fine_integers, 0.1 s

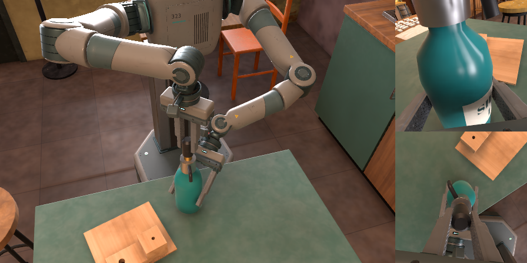R 653 -220 290, 0 0 -100, -77 -64 0, 31. L 666 -236 68, 57 -70 -43, -78 -63 0, 87. Camera 1260 -450 998, -65 28 -71, 39 92 1
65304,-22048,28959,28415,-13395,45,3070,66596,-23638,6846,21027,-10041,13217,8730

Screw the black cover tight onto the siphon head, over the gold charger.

65305,-21982,28846,22931,-21561,-61,2654,66605,-23664,6887,21018,-10028,13239,7842
